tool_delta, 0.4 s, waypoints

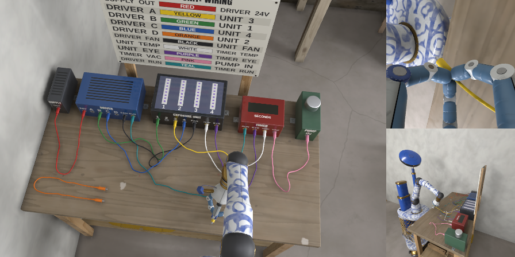R 89 1421 301, -25 81 -53, 36 58 73, 2, tips 0 -7 130, 9 4 133, -9 3 133. Base. Camera 1478, 0 91 42, 100 0 0

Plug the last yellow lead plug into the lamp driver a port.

R500472461500500500498t500504497i488495491m512495491 B500501500
